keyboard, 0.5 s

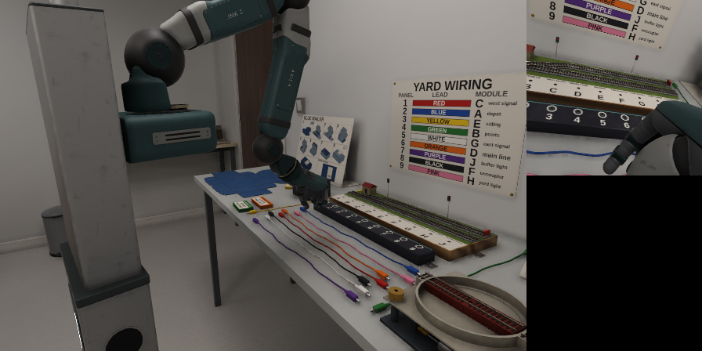R 125 313 886, 3 91 41, 100 0 -6, 6, tips 15 32 124, 16 61 125, 6 44 74. Base. Camera 417, -1 24 97, 100 4 0

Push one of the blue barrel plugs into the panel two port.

> d17 f6 w133 k2 q16
